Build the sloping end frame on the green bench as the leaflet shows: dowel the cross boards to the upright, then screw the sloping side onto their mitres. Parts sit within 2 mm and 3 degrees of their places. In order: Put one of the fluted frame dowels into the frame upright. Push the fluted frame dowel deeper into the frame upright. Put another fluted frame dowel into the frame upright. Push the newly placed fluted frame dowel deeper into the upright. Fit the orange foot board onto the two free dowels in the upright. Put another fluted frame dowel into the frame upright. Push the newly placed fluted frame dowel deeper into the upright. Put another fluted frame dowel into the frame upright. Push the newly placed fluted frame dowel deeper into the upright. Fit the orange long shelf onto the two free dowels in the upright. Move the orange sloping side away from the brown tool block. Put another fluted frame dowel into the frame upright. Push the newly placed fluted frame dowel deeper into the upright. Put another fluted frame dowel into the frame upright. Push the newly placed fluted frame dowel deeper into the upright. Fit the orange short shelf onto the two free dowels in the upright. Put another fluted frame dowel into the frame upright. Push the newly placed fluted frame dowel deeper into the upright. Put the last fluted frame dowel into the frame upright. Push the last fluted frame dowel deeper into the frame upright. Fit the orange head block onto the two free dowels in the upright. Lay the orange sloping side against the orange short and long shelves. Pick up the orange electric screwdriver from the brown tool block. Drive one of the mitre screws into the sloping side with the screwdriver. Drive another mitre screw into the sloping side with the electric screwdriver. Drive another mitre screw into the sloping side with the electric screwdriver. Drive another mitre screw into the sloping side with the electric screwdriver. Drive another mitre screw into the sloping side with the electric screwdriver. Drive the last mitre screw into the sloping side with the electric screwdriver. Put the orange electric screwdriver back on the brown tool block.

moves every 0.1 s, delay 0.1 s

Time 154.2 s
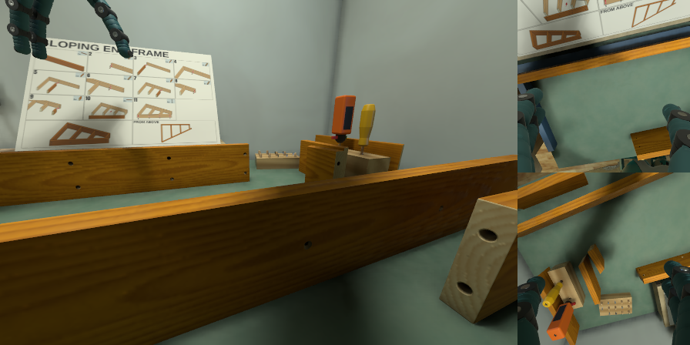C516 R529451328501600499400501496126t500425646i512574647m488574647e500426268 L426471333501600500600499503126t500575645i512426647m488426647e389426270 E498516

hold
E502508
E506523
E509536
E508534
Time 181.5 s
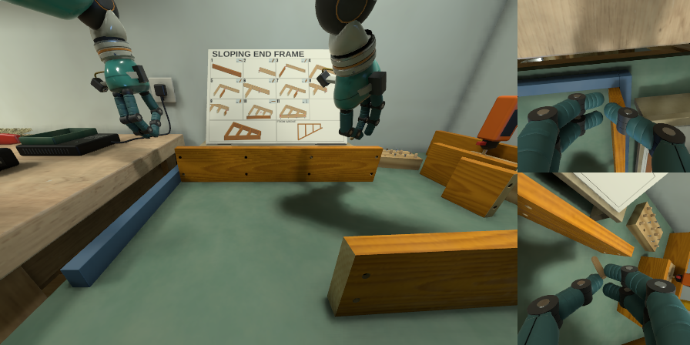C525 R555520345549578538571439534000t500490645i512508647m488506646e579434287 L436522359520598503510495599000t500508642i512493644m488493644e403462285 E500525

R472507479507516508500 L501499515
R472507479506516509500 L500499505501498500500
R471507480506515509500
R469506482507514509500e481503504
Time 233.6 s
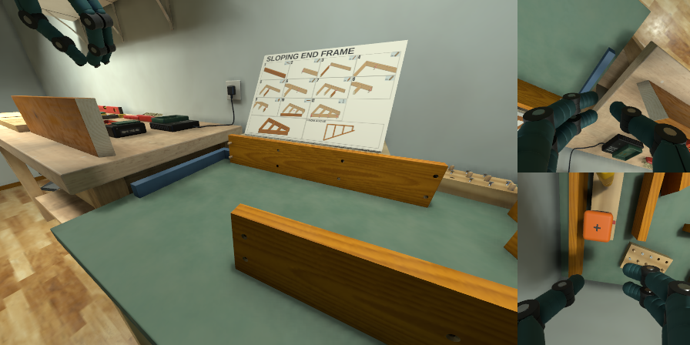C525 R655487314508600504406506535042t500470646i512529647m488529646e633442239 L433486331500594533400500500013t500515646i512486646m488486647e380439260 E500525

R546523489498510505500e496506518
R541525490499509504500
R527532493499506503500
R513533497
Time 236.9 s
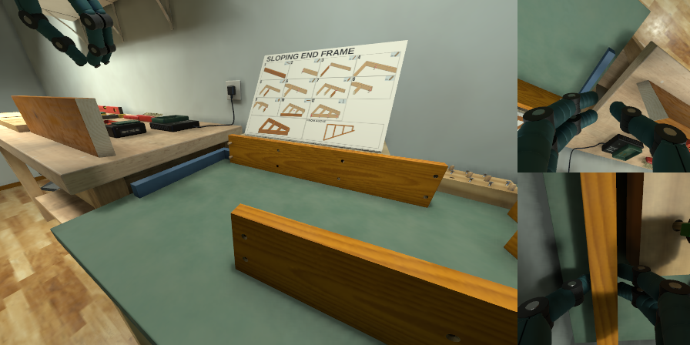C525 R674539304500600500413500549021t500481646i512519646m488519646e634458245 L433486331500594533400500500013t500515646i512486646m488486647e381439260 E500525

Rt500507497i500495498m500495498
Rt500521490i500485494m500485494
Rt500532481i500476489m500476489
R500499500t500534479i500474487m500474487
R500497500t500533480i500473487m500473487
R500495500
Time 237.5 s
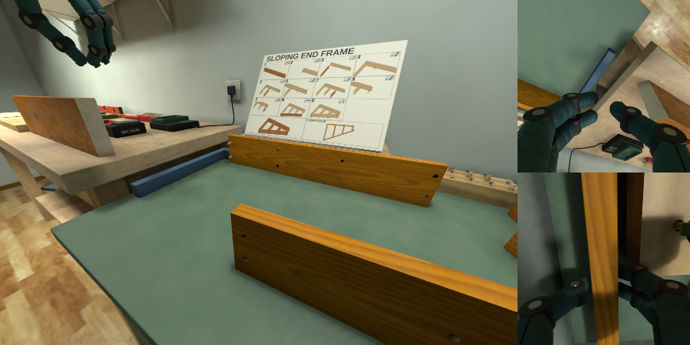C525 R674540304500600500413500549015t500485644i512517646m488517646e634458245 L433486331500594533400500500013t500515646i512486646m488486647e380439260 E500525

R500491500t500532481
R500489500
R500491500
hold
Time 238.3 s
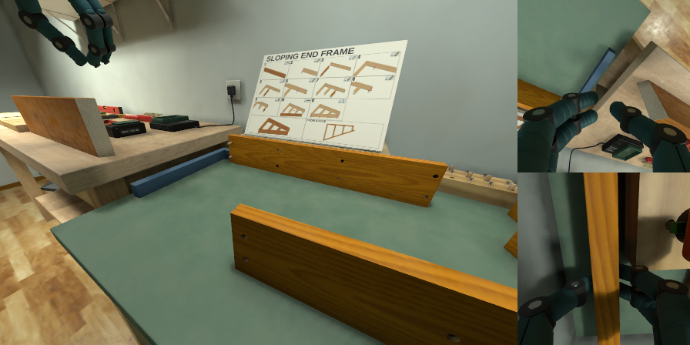C525 R675536304500600500413500549015t500485644i512517646m488517646e635457244 L433486331500594533400500500013t500515646i512486646m488486647e380439260 E500525

R501472500
R502467500
R502463501
R501461501
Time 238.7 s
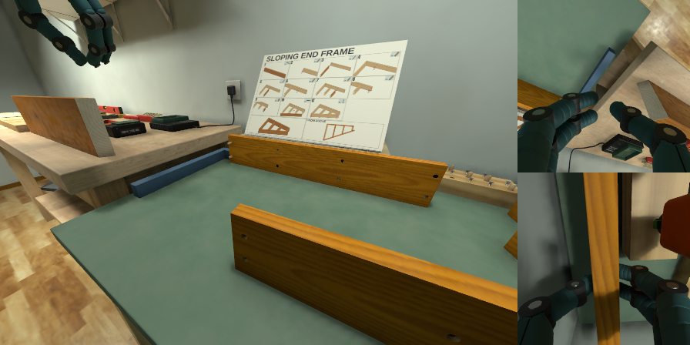C525 R675526304500600500413500549015t500485644i512517646m488517646e635454242 L433486331500594533400500500013t500515646i512486646m488486647e380439260 E500525

R500456500
R500452500
R500450500e494485505 Le499500500
R499450500
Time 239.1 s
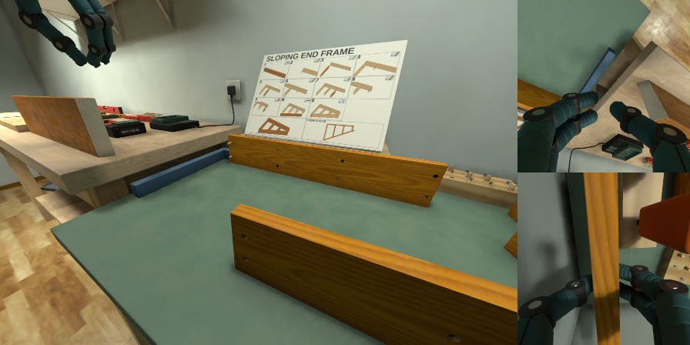C525 R676507304500600500413500549015t500485644i512517646m488517646e634449242 L433486331500594533400500500013t500515646i512486646m488486647e380439260 E500525

R498449500
R496451499
R488453498
R482457497
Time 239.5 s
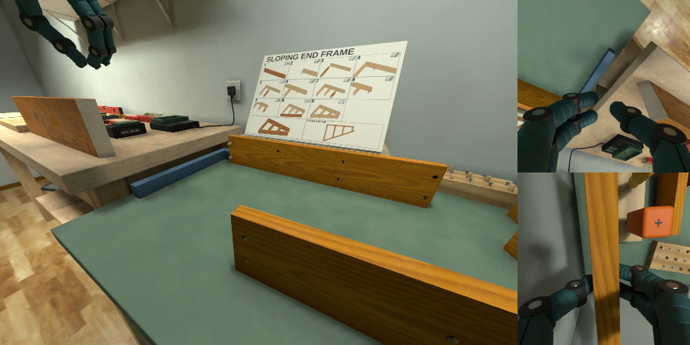C525 R675486304500600501413499549015t500485644i512517646m488517646e630443246 L433487331500594533400500500013t500515646i512486646m488486647e380439260 E500525

R481466497
R485476498
R491487499
hold
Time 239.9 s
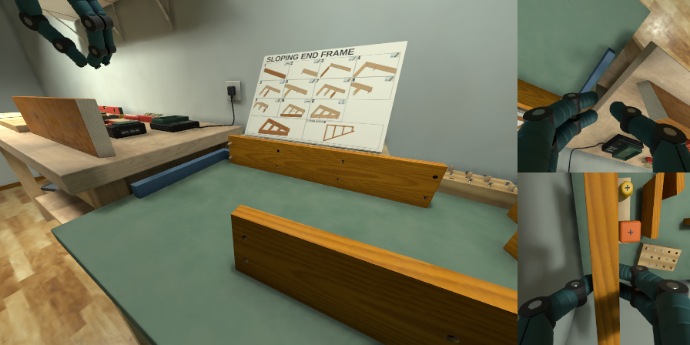C525 R668472303500600500413500549015t500485644i512517646m488517646e630438244 L433487331500594533400500500013t500515646i512486646m488486647e381439260 E500525

hold
Rt500531482
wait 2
R499499500
hold
R499499500
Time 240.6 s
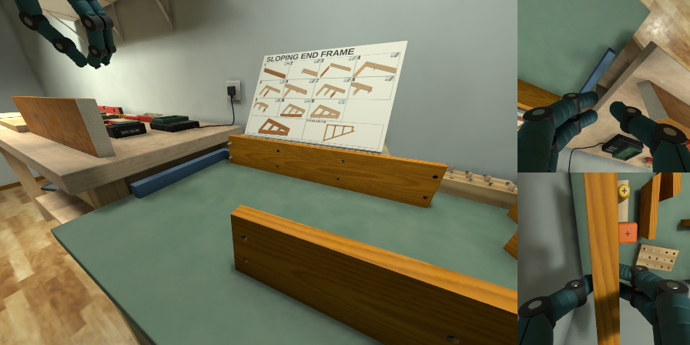C525 R667471303500600500413500549015t500485644i512517646m488517646e629438244 L433487331500594533400500500013t500515646i512486646m488486647e380439260 E500525

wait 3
B500501500
B500503499
B500505498
B500507496
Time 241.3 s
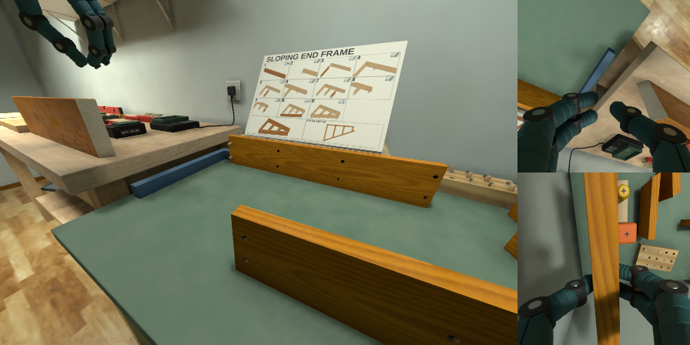C525 R667471303500600500413500549015t500485644i512517646m488517646e629438244 L433487331500594533400500500013t500515646i512486646m488486647e380439260 E500525

B500510495
B500513494
B501515494
B501517493
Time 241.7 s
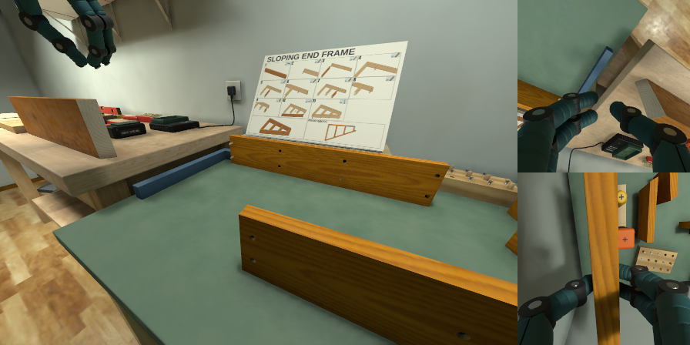C525 R667471303500600500413500549015t500485644i512517646m488517646e629438244 L433487331500594533400500500013t500515646i512486646m488486647e380439260 E500525

Ri500472486m500472486 B501520491
B500522490
B500524489
B501526489
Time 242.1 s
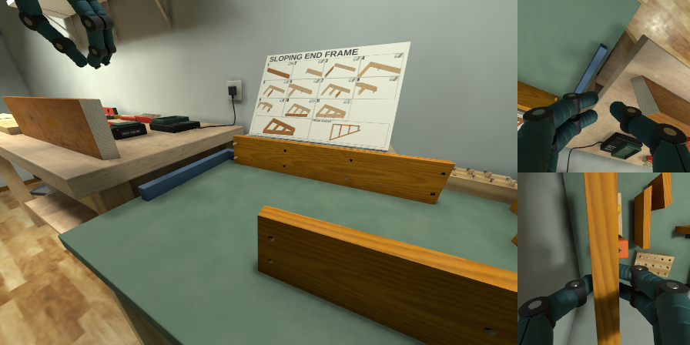C525 R667471303500600500413500549015t500485644i512517646m488517646e629438243 L433487331500594533400500500013t500515646i512486646m488486647e380439260 E500525

B501528488
B501530487
B501531486
B501533485
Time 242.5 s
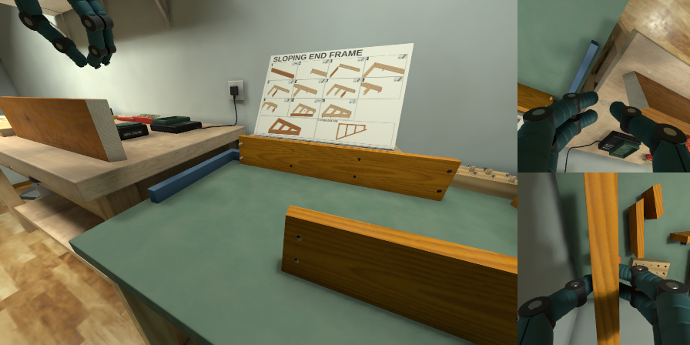C525 R667471303500600500413500549015t500485644i512517646m488517646e629438243 L433487331500594533400500500013t500515646i512486646m488486647e380439260 E500525

B501535484
B501536484
B501537484
B501538483
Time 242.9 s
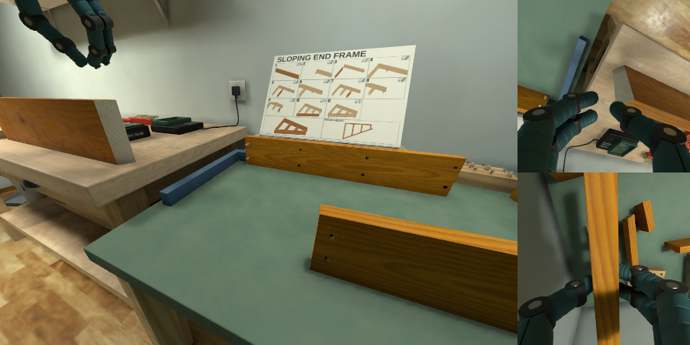C525 R667471303500600500413500549015t500485644i512517646m488517646e630438244 L433487331500594533400500500013t500515646i512486646m488486647e380439260 E500525

B501539483
B502539482
B502540482
B501540482
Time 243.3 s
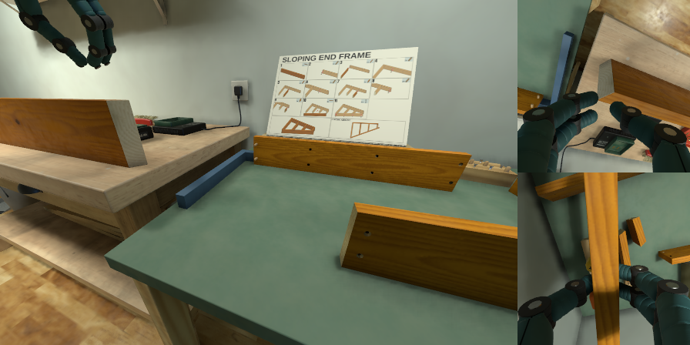C525 R667471303500600500413500549015t500485644i512517646m488517646e630438244 L433487331500594533400500500013t500515646i512486646m488486647e380439260 E500525

B501540482
B501540482
Rt500531483 B501541482
B501541482
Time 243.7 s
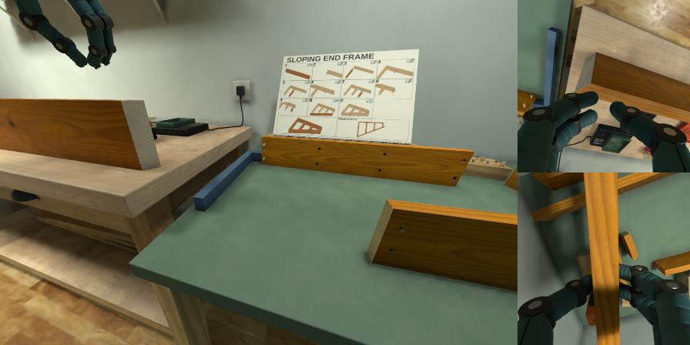C525 R667471303500600500413500549015t500485644i512517646m488517646e630438244 L433487331500594533400500500013t500515646i512486646m488486647e380439260 E500525

B502540483
B502539483
B501538483
B501537483
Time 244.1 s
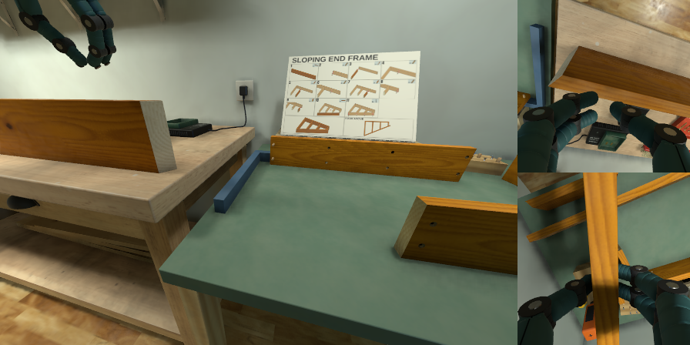C525 R667471303500600500413500549015t500484644i512517646m488517646e630438244 L433487331500594533400500500013t500515646i512486646m488486647e381439260 E500525

B501536484
B501535485
B501533485
B501531486
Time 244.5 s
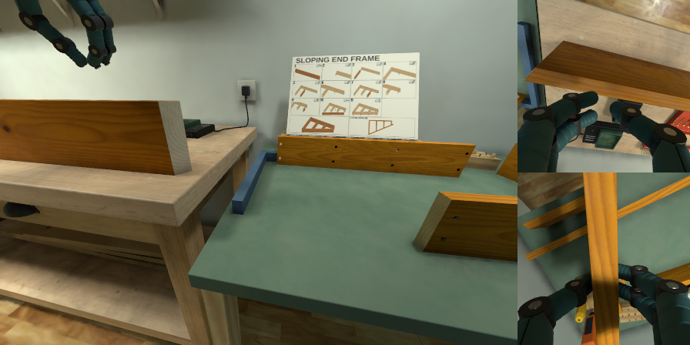C525 R667471303500600500413500549015t500484645i512517646m488517646e630438244 L433487331500594533400500500013t500515646i512486646m488486647e381439260 E500525

B501530486
B501529487
B501527488
B501524490
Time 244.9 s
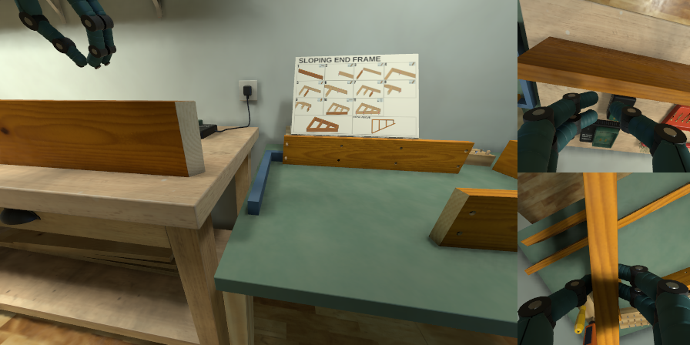C525 R667471303500600500413500549015t500484645i512517646m488517646e629438244 L433487331500594533400500500013t500515646i512486646m488486647e380439260 E500525

B500522490
B500520491
B500518492
B501516493
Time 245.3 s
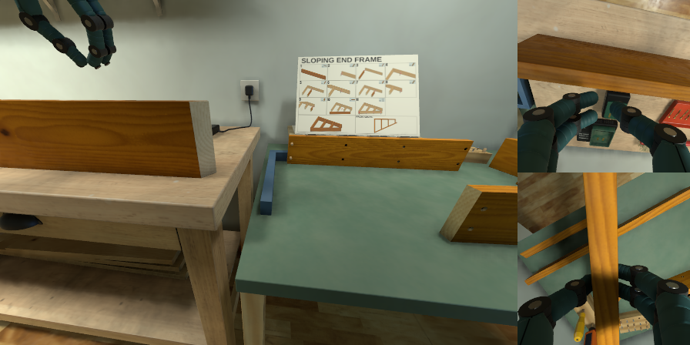C525 R667471303500600500413500549015t500484645i512517646m488517646e629438244 L433487331500594533400500500013t500515646i512486646m488486647e380439260 E500525

B501513494
B500510495
B500508497
B500506498
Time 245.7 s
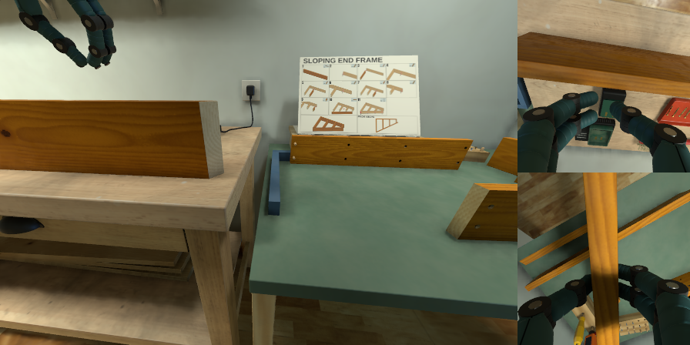C525 R667471303500600500413500549015t500484645i512517646m488517646e630438243 L433487331500594533400500500013t500515646i512486646m488486647e381439260 E500525

hold
hold
hold
hold
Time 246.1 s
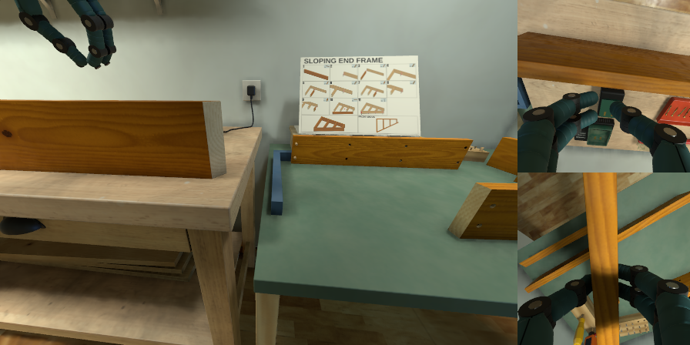C525 R667471303500600500413500549015t500484645i512517646m488517646e630438243 L433487331500594533400500500013t500515646i512486646m488486647e381439260 E500525

hold
hold
R491504504500501500500 L499495492t500508500i500492500m500492500
R481510508500502500500 L501491484500502501500t500514500i500486500m500486500
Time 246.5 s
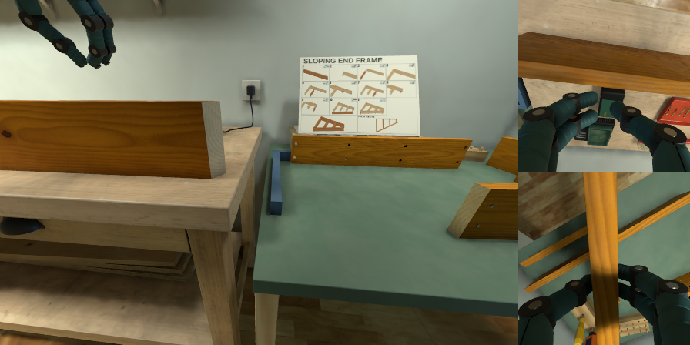C525 R667471303500600500413500549015t500484645i512517646m488517646e630438244 L433487331500594533400500500013t500515646i512486646m488486647e381439260 E500525

R469517512500503500500 L508491487500507504500
R461522515500504500500 L516496494499513507500
R457525517500504500500 L521499499499516509500
R457524518500504501500 L521499500500517509500
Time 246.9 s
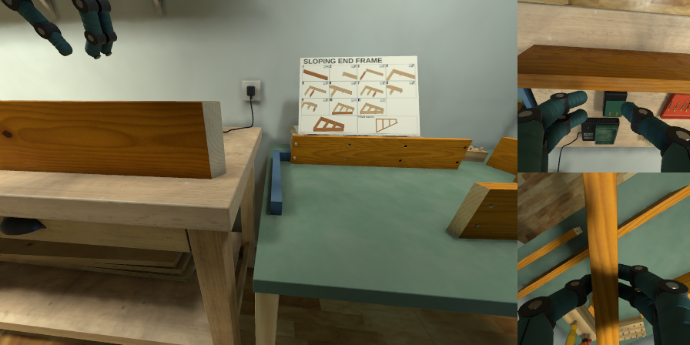C525 R655478308500600500415500553015t500484645i512517646m488517646e632440240 L436484326498594533401494510038t500528646i512473646m488473647e381438260 E500525

R456524517500504501500 L521498500500517509500
R455524517500504501500t500531483i500472485 L521499500499516509500
R457524517500504501500 L521500500499516509500
R457524518500504501500 L521500500500517509500
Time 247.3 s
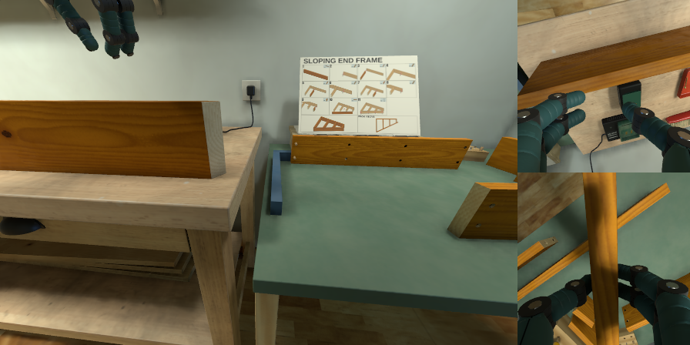C525 R636490316500600500418500558015t500484645i512517646m488517646e632442242 L446483326493594533408481534040t500529646i512472646m488472647e387437267 E500525

R457524518500504500500e492501518 L521499500500517509500
R457524517500504500500e491501520 L521499500500517510500
R456523517500504500500e490503522 L521499500500517509500
R456524516e488505524 L521500500499516509500e519493511
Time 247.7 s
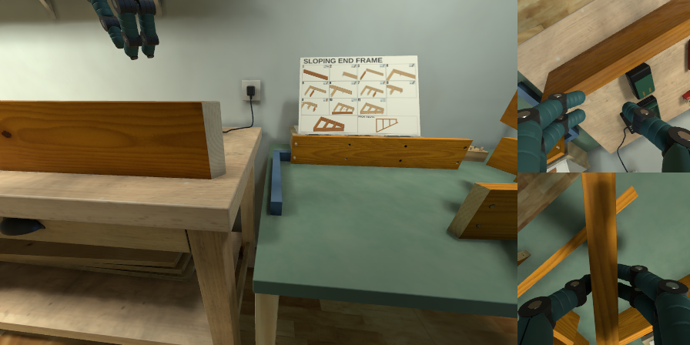C525 R617501323500600500422500563015t500484645i512517646m488517646e629443249 L454483326489593536423469556040t500529646i512472646m488472647e395435272 E500525

R455521516500498501500e487505524 L521499500499516509500e519493510
R454518514500494501500e486505523 L521498500500516509500
R452518511500490500500e484506525 L521500500500517509500
R450515510500487500500e483505523 L521499500500517509500
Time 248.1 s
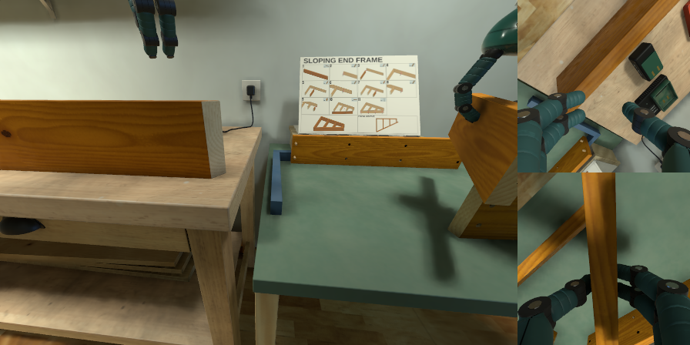C525 R598511330500600500421500561015t500484645i512517646m488517645e623445260 L464483327485591538444461573040t500529646i512472646m488472647e403433277 E500525

R450515509500485500500e480505525 L520500499500517509500
R450514509500485501500e478505525 L520500499500516509500
R451515509500485501500 L519502497499516509500
R451515509500485500500 L519503496499517509500
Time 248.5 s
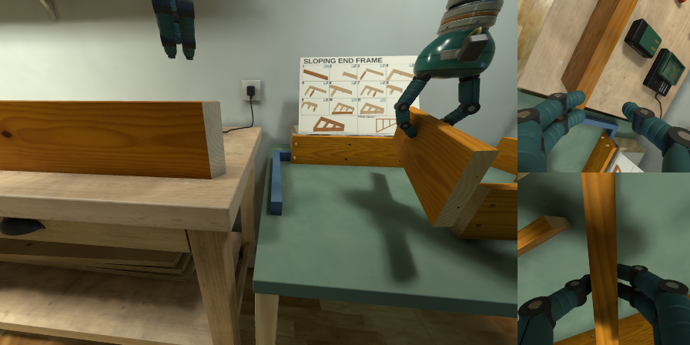C525 R576518334500600500410500543015t500484645i512517646m488517645e614448271 L472483327483589542470455584040t500529646i512472646m488472647e411431281 E500525

R450515509500485500500 L518503495500517508500
R450516509500486500500 L518504494500517508500
R451517509501487500500 L517506493500517508500
R454518510501489500500 L517507492500517508500
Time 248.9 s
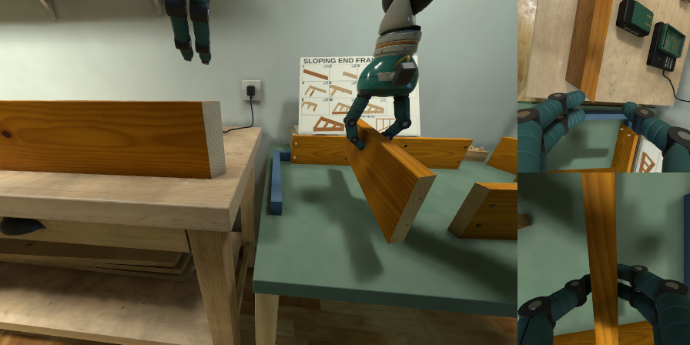C525 R555525338500600499403501523015t500484645i512517646m488516645e602452282 L480484325483587545498453588040t500529646i512472646m488472647e418431283 E500525

R461520511500491501500 L516508491500517508500
R470520512500494501500 L516509490499517508500
R482517512500497500500 L515509489499517508500
R491511510 L515509489500517508500
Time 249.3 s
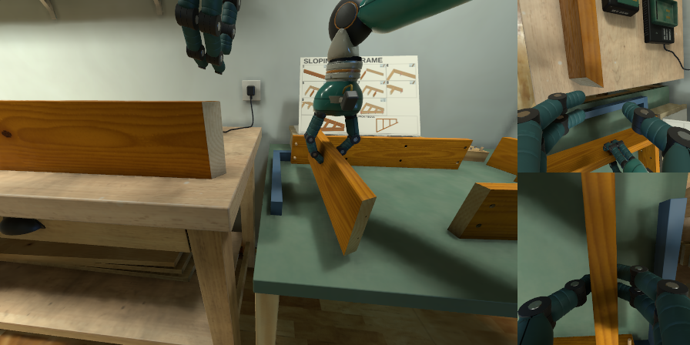C525 R538534343500600499400500509015t500484645i512517646m488517645e588459290 L487487321484585549526455586040t500529646i512472646m488472647e423431285 E500525

R497505505 L515509489500518508500
L516509489500518508500
R500499500 L515509489499517508500
L515510489499517508500
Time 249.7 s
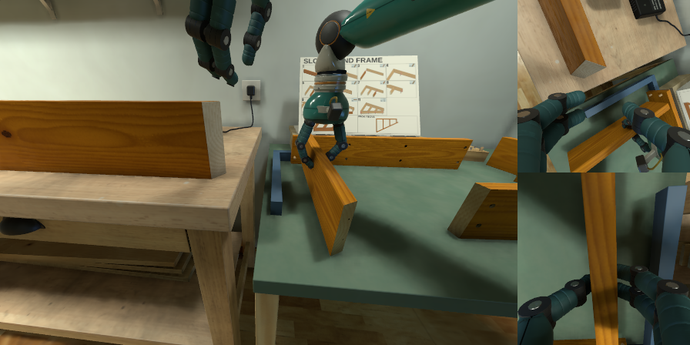C525 R535538346500600500400500508015t500484645i512517646m488516645e584461292 L494491317487584553552460575040t500529646i512472646m488472647e428432286 E500525

L515510490500517508500e512500502
L515509489500517508500e513498501
L515508489499517508500e512499501
L515509489499517508500e512501502
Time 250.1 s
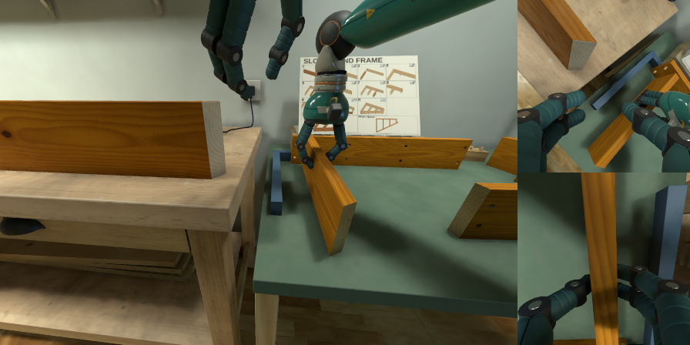C525 R535538346500600500400500508015t500484645i512517646m488516645e584461291 L501495312491583556574468559040t500529646i512472646m488472647e434432287 E500525

L515509490500517507500e512500501
L515510489500517507500e512503502
L516510489500517508500e514503502
L516515488499517508500e516505502
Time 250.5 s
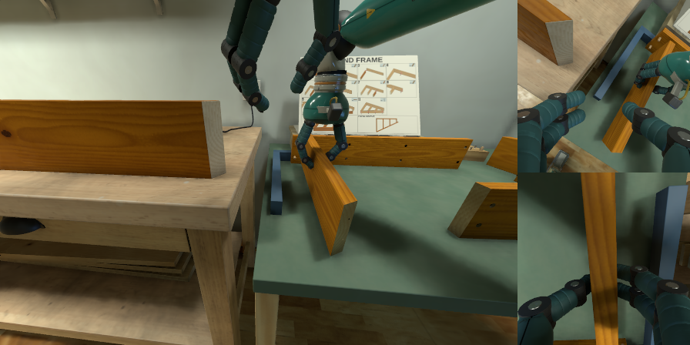C525 R535538346500600500400500508015t500484645i512516646m488516645e584461292 L507499308496582557590478538040t500529646i512472646m488472647e439432288 E500525

L517518488499518508500
L518520488500518508500
L519525487500517508500
L519525487500516508500
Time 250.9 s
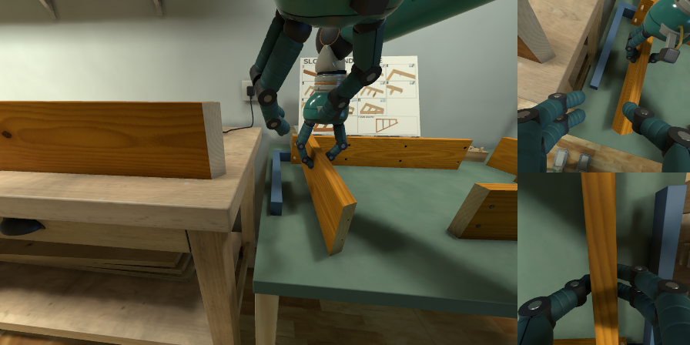C525 R535538346500600500400500508015t500484645i512516646m488516645e584462291 L515507303501582557599490513040t500529646i512472646m488472647e447435289 E500525

L516521489499514506500
L511516492499510504500
L506508496500505502500
L502502498
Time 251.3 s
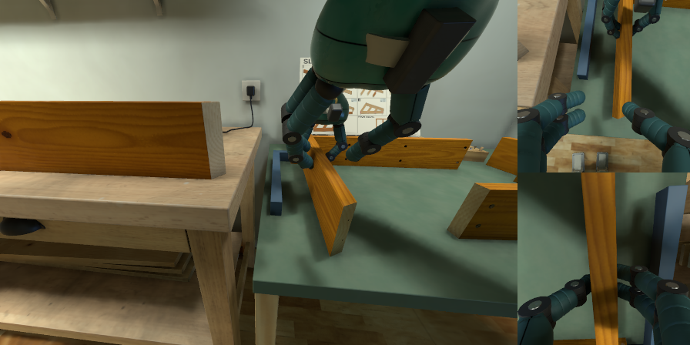C525 R535538346500600500400500508015t500484645i512516646m488516645e584462291 L522516298505583555600499493040t500529646i512472646m488472647e454440290 E500525

hold
hold
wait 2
R501498500
hold
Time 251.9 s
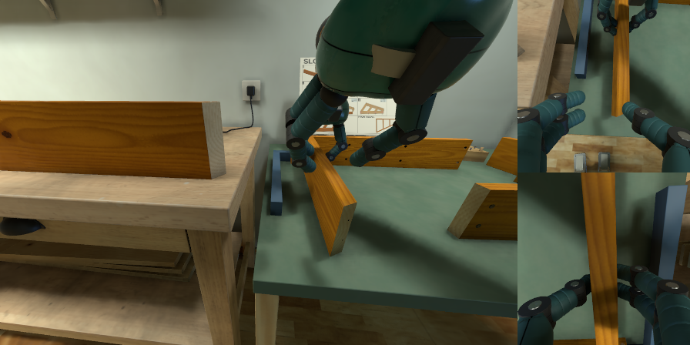C525 R535538346500600500400500508015t500484645i512517646m488516645e584462291 L522517298505583556600500492040t500529646i512472646m488472647e455440290 E500525

hold
hold
R494500502499500500500
R488502505498500500500
R485502506498500500500
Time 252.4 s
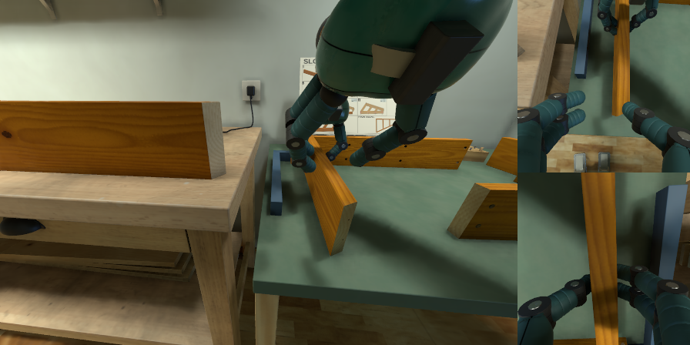C525 R535538346500600499400500508015t500484645i512516646m488516645e583462292 L522517298505583556600500492040t500529646i512472646m488472647e455440290 E500525

R486502506498500500500
R490503505
R494504503499500500500
hold
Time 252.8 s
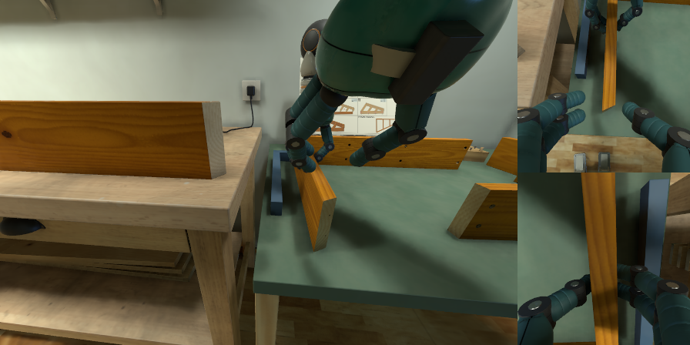C525 R529540348500600497400500508015t500484645i512516646m488516645e575464294 L522517298505583556600500492040t500529646i512472646m488472647e455440290 E500525

hold
hold
R500499501501500501500
R500499502
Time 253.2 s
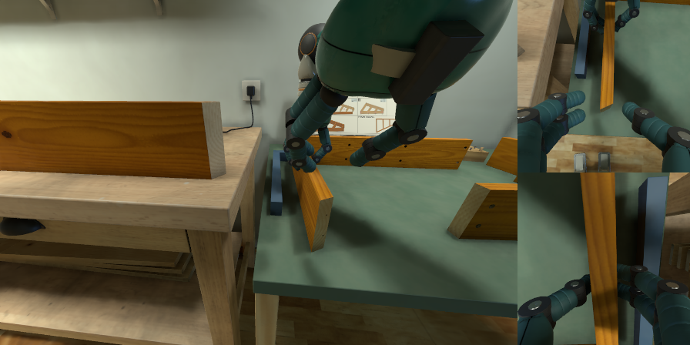C525 R529541349500600496400501508015t500484645i512516646m488516645e574465294 L522517298505583556600500492040t500529646i512472646m488472647e455440290 E500525

R501500501
R500500501
R500500502
R500500504
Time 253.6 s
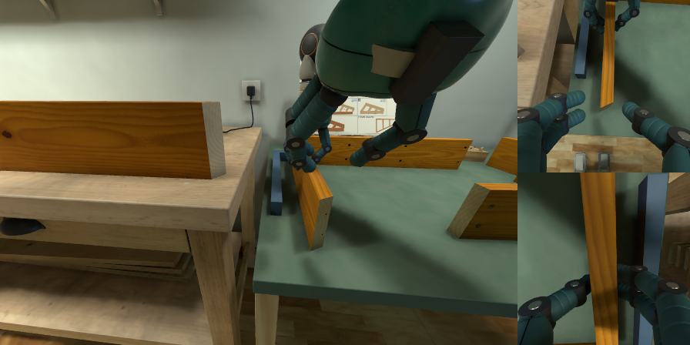C525 R529541349499600497400500508015t500484645i512516646m488516645e574465294 L522517298505583556600500492040t500529646i512472646m488472647e455440290 E500525

R501500505
R501500506
R501500506
R501500507
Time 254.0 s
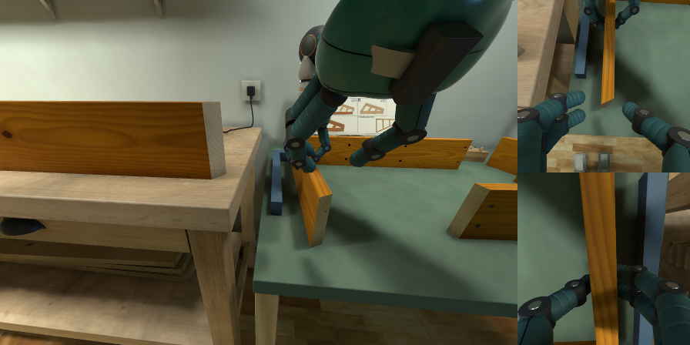C525 R529541351499600497400500508015t500484645i512516645m488516645e573466294 L522517298505583556600500492040t500529646i512472646m488472647e455440290 E500525

hold
R501500505
hold
hold
R501499502 L501510500
